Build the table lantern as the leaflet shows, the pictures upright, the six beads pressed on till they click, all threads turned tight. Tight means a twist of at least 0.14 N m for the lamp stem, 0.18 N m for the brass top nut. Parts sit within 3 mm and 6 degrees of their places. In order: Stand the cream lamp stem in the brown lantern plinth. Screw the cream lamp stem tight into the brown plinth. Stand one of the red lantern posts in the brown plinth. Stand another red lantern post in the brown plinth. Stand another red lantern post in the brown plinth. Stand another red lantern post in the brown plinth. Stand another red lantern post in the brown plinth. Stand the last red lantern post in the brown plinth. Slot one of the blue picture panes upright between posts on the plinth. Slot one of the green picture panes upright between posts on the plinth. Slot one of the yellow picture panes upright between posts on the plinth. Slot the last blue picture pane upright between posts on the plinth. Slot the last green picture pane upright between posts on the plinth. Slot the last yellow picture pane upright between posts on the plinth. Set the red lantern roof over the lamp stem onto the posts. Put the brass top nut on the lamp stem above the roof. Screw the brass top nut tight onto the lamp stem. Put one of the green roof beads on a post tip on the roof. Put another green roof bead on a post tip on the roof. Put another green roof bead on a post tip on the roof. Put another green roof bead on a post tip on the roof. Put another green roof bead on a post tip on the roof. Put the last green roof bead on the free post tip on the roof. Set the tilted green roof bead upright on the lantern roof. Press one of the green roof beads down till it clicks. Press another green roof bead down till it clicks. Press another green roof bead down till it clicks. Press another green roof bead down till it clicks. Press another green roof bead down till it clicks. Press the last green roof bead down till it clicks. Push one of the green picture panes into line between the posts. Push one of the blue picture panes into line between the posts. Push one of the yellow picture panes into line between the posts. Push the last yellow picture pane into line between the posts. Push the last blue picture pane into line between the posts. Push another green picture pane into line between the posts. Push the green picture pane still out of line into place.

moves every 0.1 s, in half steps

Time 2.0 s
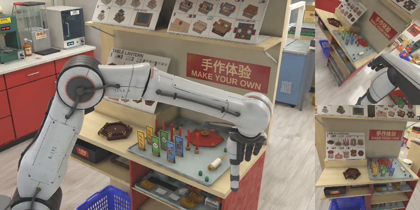C523 R564648471501600500522500598137t521485675i530648677m506649678r482650673l460647646e461560425

R498498500
Ri499500500m500498500
Ri497500500m500473498r500485502l500497502
Ri494500500m501437479r501441491l502469509
Ri493500499m502425446r502418458l509424494
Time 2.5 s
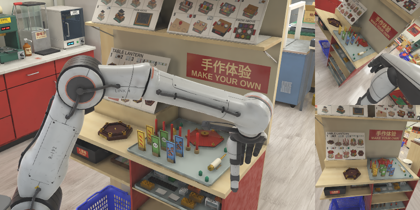C523 R564648471501600500522500597125t521485675i526649677m506613672r482622673l461636651e462560425

Rm503449441r503434425l510416453
Rm502481460r502473443l505453435
Rm501496486r501495474l502490452
Rm500499492r501500496l500501485
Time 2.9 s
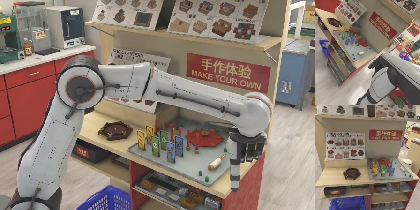C523 R564648471501600500522500597097t521484675i522643678m509562612r485557601l469555591e461560425

Rm500500494r501500497l501500497
Rr500500497l501500497 B503501500
Rr500500497l501500497 B511505500
Rr500500497l500500498 B522509500
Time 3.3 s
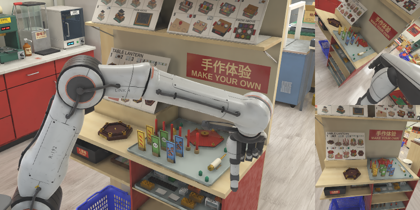C523 R563648472501600500522500597097t521484675i522643678m509562606r486556597l470555586e461560427

Rr500500497 B533513500
B542517500
Rr500501499 B549521501
B554523501
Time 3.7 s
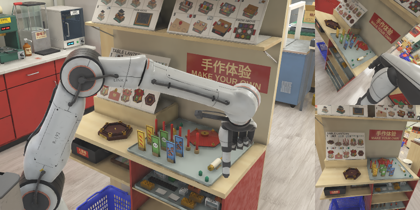C523 R560648491501600500522500598097t521484675i522643678m509562606r486557594l470555585e458560445

B558524500
B559524500
B558524501
B556523501
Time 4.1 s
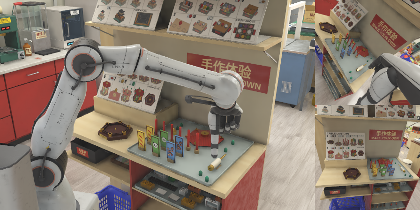C523 R555648520501600500522500598097t521484675i522643678m509562606r486557594l470555585e453560473

B551521500
B545519500
B537516500
B527511500
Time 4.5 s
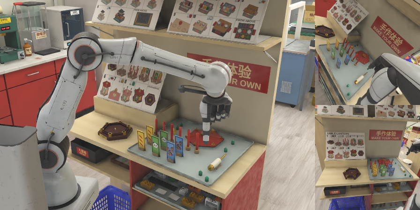C523 R551648542501600499522500598097t521484675i522643678m509562606r486557594l470555585e449560495

B516506500
hold
hold
R498498498500500500500i500501500 B500500500
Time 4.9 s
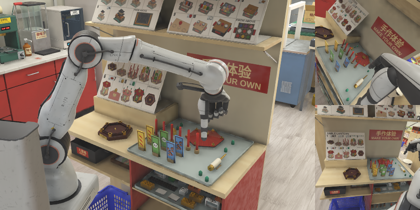C523 R550648545501600500522500598097t521484675i522643678m509562606r486557594l470555585e448560499

R500498502498504500500t500506501i500496500
R499496506498508500500t500511501i500490500
R501498506496512497500t500514501i500488500
R503504505496514497500t500513500i500489500
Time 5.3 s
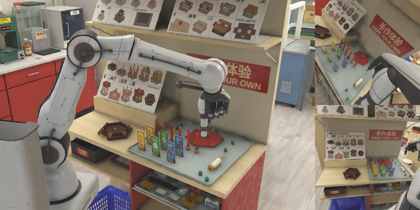C523 R551648546501600498528502596080t522496677i522633678m509562606r486557594l470555585e447560500

R501508506494516497500t500512500i500488500
R502506509494516497500t500512500i500489500
R502504509494516497500t500512500i500489500
R503506507494516497500t500511500i500489500
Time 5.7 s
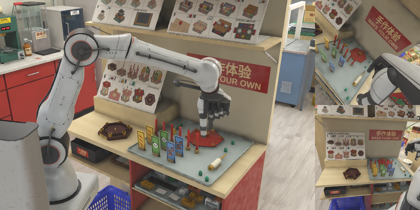C523 R552650548502600494539505592057t522512677i522618678m509562606r486557594l470555585e445559501

R501506506494516497500t500510500i500488500
R503506507496516497500t500510500i500488500
R503506507496516497500t500510500i500488500
R503506507494516497500t500510500i500495500
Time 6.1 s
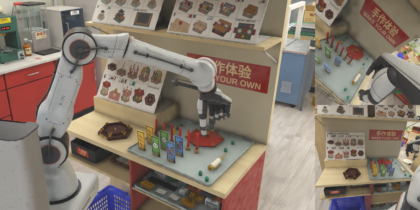C523 R553651549502600490551508586036t522525677i522602678m509562606r486557594l470555585e443558502

R503504507494516497500t500510500i500496500
R503506507494516497500t500505499i500491498m500500498r500500498l500500498
R503506507494516497500t499500500i499498500m500500499r500500499l500500499
R503506507494514497500t500501500i500499500
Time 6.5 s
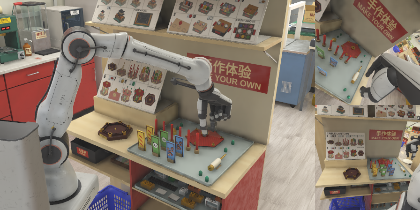C523 R555653550502599486561510578024t521533676i522595678m509562604r486557593l470555584e442558503

R503506507494514497500t501510498i501492498m500500498r500500498l500501498
R503506507494516497500t500502500i499501500m500500501r500500501l500500501
R503506507494516497500i499504501
R503506507494516497500
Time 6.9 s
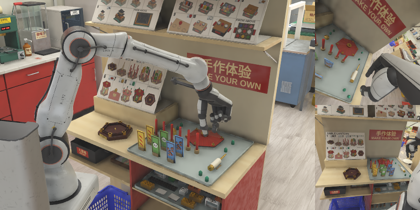C523 R556655552501598482570512570022t522536676i522596678m509562605r486557594l469555585e442558505

R505506507494516497500
R505506507494516497500
R503506507494516497500
R503504507494516497500
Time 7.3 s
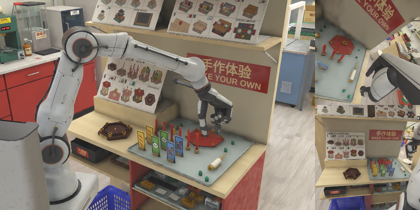C523 R557656553500598478579513560024t521535676i522598678m509562605r486557594l469555585e442558507

R503504507494516497500
R503506507494514497500
R503508507494514499500
R505506507494516499500
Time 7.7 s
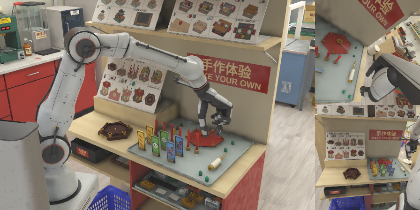C523 R558658554498597475586514550024t521535676i522598678m509562605r486557594l469555585e444559509

R505506505494516497500
R503506507494516497500
R503506507494516497500
R505506507494516497500
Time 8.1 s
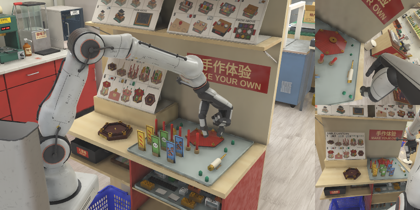C523 R559660556496596472592514537024t521535676i522598678m509562605r486557594l469555585e446561512

R505506507494516497500
R503506505494516497500
R503506505494516497500
R503506507494514499500
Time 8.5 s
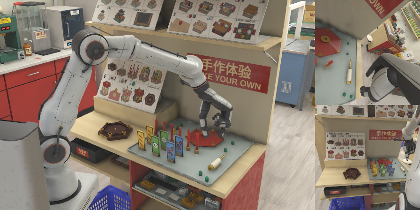C523 R561661557494595469596514525024t521535676i522598678m509562605r486557594l469555585e449563515

R505506507494514499500
R505506507494516497500
R503506507494516497500
R503504505494516497500
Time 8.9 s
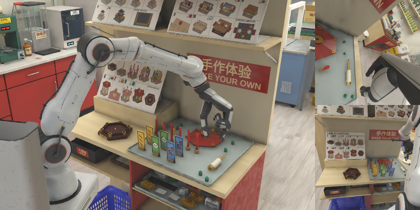C523 R562663559492594466598513513024t521535676i522598678m509562605r486557594l469555585e452566519

R505506505494516497500
R505506507494516497500
R503506507494516499500
R503506505494516499500
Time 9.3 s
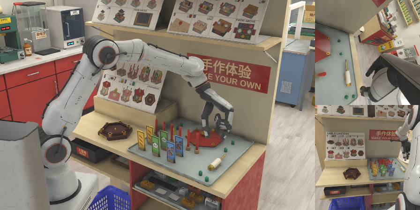C523 R563665560488593464599512499024t521535676i522598678m509562605r486557594l469555585e456569524

R503506505494516499500
R503506505494514497500
R505506505494514497500
R505506505494516499500
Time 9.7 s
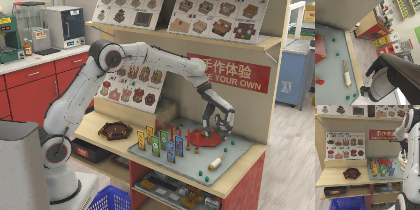C523 R564666561486591462599510487024t521535676i522598678m509562605r486557594l469555585e459573528

R505506505496516499500
R503506505496516499500
R503506505494516499500
R503508507494516497500
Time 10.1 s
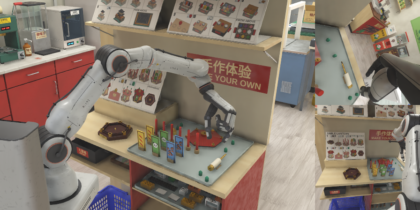C523 R565668562481590461596509474024t521535676i522598678m509562605r486557594l469555585e464579532

R505508505494516497500
R505508505494514499500
R505510505494516499500
R503510505494516499500
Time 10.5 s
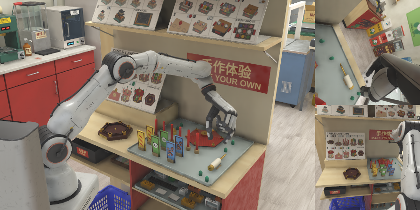C523 R567670564478589460592506462024t521535676i522598678m509562605r486557594l469555585e468586537

R504512503494516499500
R504516503494516497500
R503520505494516497500
R503522505496514499500
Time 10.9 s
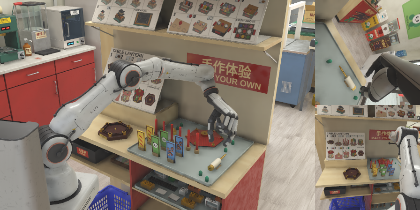C523 R568674565474588460587503450024t521535676i522598678m509562605r486557594l469555585e473596541

R503530505496514499500
R504538503494516499500
R502544502496514499500
R502544502498508498500
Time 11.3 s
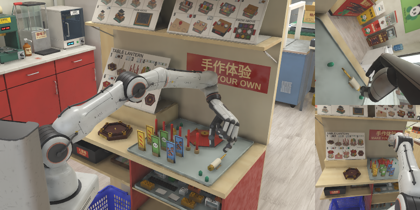C523 R569682566470587460581501441024t521535676i522598678m509562605r486557594l469555585e478608545

R500538500498504498500
R498532500498502500500
R496520497
R496508497
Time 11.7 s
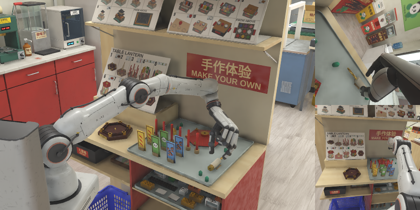C523 R569690566469586460579500439024t521535676i522598678m509562605r486557594l469555585e479613546

R498498500
hold
hold
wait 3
R496496497
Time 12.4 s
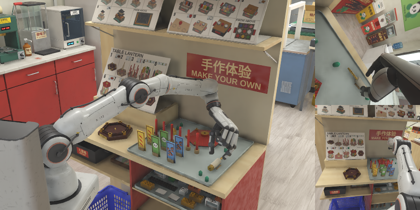C523 R569690567470587460579500439024t521535676i522598678m509562605r486557594l469555585e479613547

hold
R496496497
hold
hold
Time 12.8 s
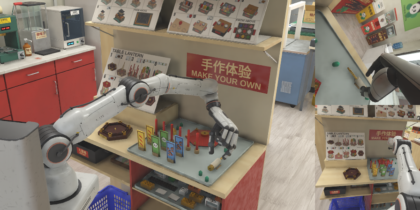C523 R569690566470587460579500439024t521535676i522598678m509562605r486557594l469555585e479612546

R500506502
R501516506
R499526506
R498528502
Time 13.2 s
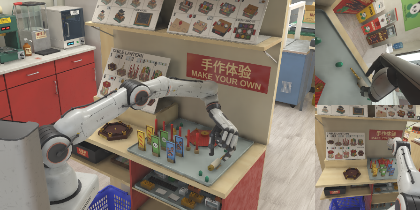C523 R569694568470586460579500439024t521535676i522598678m509562605r486557594l469555585e480616547

R498524500
R498520498
R498512498
hold
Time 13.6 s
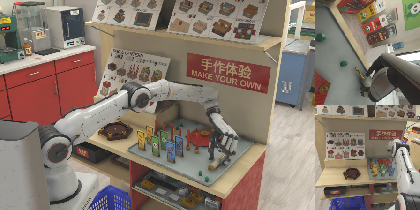C523 R569698568470586460579500439024t521535676i522598678m509562605r486557594l469555585e480618548

hold
Rt500503500i500496500
Rt500505500i500494500
Ri500494500
Rt500504500i500494500
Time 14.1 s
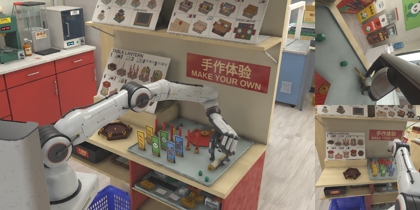C523 R569698568470587460579500439017t521539676i522593678m509562605r486557594l469555585e480618548

Rt500503500i500494500
Rt500503500i500493499
Rt500504500i500496499
R496498499t500504500i500499499
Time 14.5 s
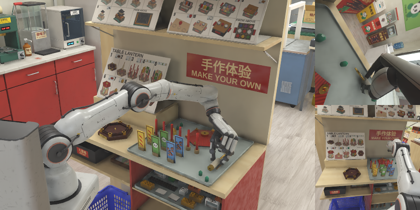C523 R570698567470587460579500439010t522543677i522587678m509562605r486557594l469555585e480618548

Rt500499500i500499500
Rt500507498i501490497m500500498r500500498l501501498
Rt501517495i503481494m500499495r500500496l501501496
Rt502524492i504475491r500500496
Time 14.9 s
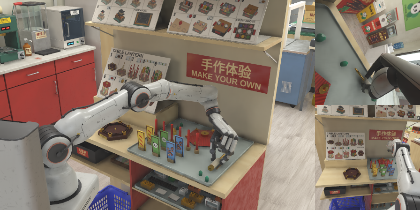C523 R570698567470587460579500439008t522545676i522586678m509562603r486557592l470556583e480618548

R496496499m500500495r500500496l501501496
R498482500m500500495r500500496l501501496
R498468500t502522493m500500496r500500496
R498460498m500500496r499501496l500501497
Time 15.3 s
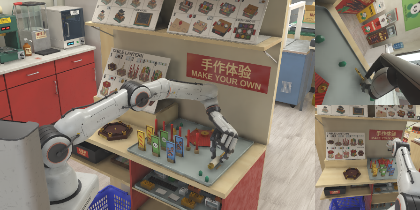C523 R569695568470587460579500439007t522546676i522585678m509562597r486557587l470557578e480617547

R498466498m500500496r499501496l500501497
R498478498m500500496r500501496l500501497
Rm500500496r500501497l500501497
hold
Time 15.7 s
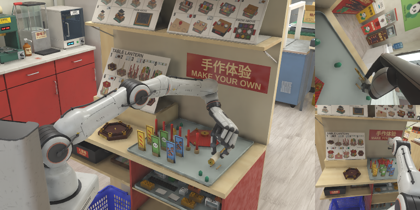C523 R569691568470587460579500439007t522546676i522585678m509562592r486558582l469559574e479615547

Rm500501497r499502498l500501498
R498494500
R498476500
R496454499m500501500r500502499
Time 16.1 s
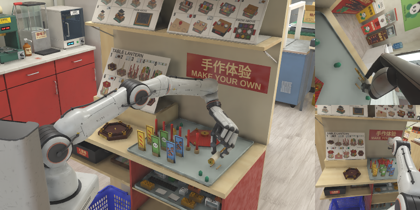C523 R569689568470586460579500439008t522546676i522585678m509563589r486560580l469560572e479615547

R487426504504498501500
R476410510510494502500
R460416519516490501500
R447436525520486502500
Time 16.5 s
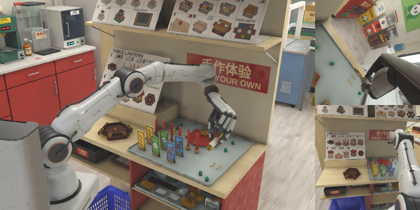C523 R565672571471589465582504443008t522546676i522585678m510564589r486561579l469560572e474599544

R435454531524484502500
R426466537528482503500
R420478538532480502500
R420482538532480502500
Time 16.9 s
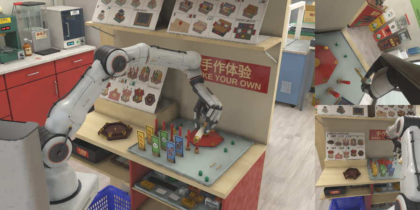C523 R549666579473594479589516458008t522546676i522585678m510564589r486561579l469560572e459577535

R419482540532480504500
R421482542534480504500
R424482539534480502500
R422484536532480504500
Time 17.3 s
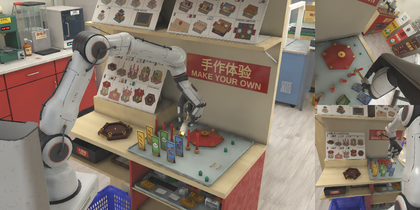C523 R532663590473596498594526478008t522546676i522585678m510564589r486561579l469560572e445564525

R419484540534480504500
R423484541534480504500
R424484539534480504500
R426486539532480504500
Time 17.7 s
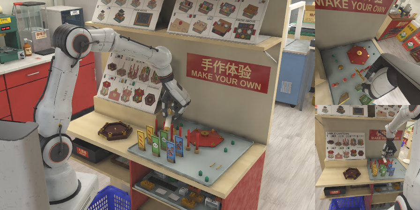C523 R515660600470594517595531500008t522546676i522585678m510564589r486561579l469560572e433557515

R423486541532480504500
R423486541534480504500
R425488541534478504500
R425488543534478504500
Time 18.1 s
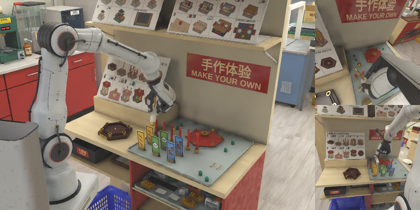C523 R497657610464587533593530523008t522546676i522585678m510564589r486561579l469560572e425554507

R427488541532480504500
R429488540532480504500
R434490538532480504500
R436490537529482506500
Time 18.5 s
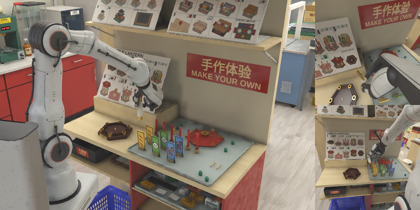C523 R481655619456578545587525543008t522546676i522585678m510564589r486561579l469560572e420553504

R436488537529482506500
R433488540530480504500
R433490540530480504500
R431496544532480504500
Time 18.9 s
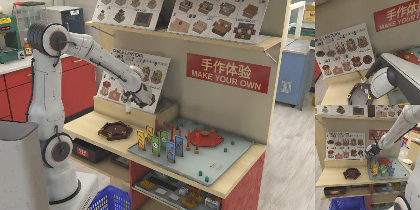C523 R466652628447566553579516559008t522546676i522585678m510564589r486561579l469560572e420553504

R428504546534480504500
R433528542532480504500t503523493
R442560536528482503500
R465584526520490504500
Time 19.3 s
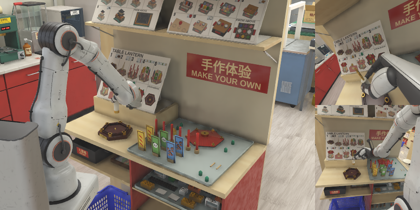C523 R450659637438554557569504572008t522546676i522585678m510564589r486561579l469560572e426556514

R486594512512496502500
R498580502
R502558500
R502530500
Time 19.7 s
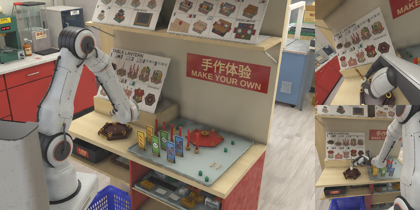C523 R448676639436550558568501574008t522546676i522585678m510564589r486561579l469560572e436562528

R500512498
R500500498
hold
hold
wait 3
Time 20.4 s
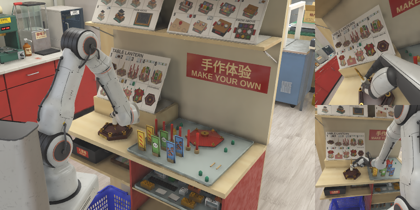C523 R448677639436550558568501573008t522546676i522585678m510564589r486561579l469560572e437563529

hold
hold
hold
R500500498
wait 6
R500500498
R500504498
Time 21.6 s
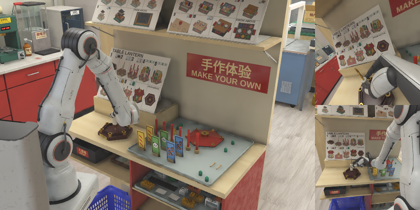C523 R449678639436550558568501573008t522546676i522585678m510564589r486561579l469560572e437563530

R500506498
R500506498
R498506498
R498508498
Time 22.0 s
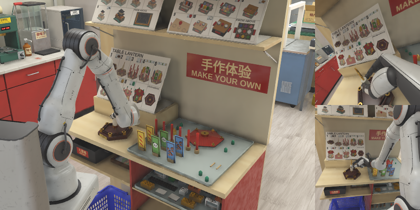C523 R449680639436550558568501573008t522546676i522585678m510564589r486561579l469560572e438564531

R498508498
R500508498
R500508498
R500508498
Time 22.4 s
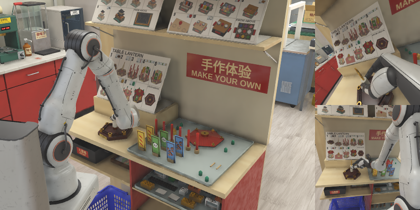C523 R449682639436550558568501574008t522546676i522585678m510564589r486561579l469560572e439565532

R500504498
R501496496
hold
hold
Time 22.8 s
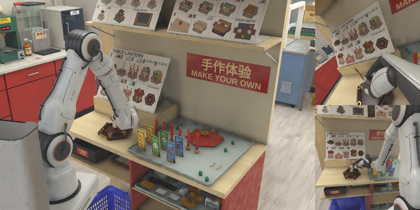C523 R449682639436550558568501573009t522545676i522586678m510564589r486561579l469560572e439565533

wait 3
Rt501513496i502487496
Rt500501500i500499500
Rt500499500i500501500
Rt500499500i500501500
Rt500498500i500501500
Rt500498500i499502500
Rt500493500i499509500m500500503r500499502l500499502
Rm500500506r500497509l501497508
